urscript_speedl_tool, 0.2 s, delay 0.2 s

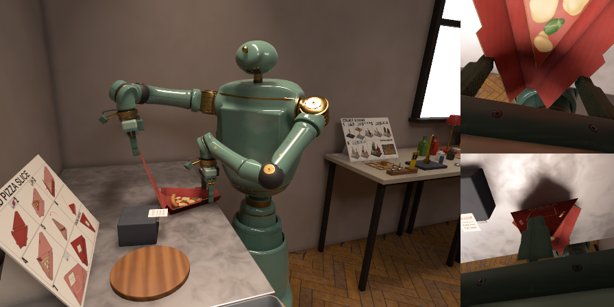R -333 283 978, 14 99 2, -31 2 95, 0. L -79 474 1062, 0 100 0, -32 0 95, 108. Base. Camera 506, 1 27 96, 100 -3 0

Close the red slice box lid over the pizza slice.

speedl(in_tool([0.000, 0.000, -0.001, -0.02, -0.01, 0.01]), a=5) # right
rq_move(255) # right
speedl(in_tool([0.000, 0.000, 0.000, 0.00, 0.00, 0.00]), a=5) # left
rq_move(6) # left
set_base([0.000, 0.000, 0.00])
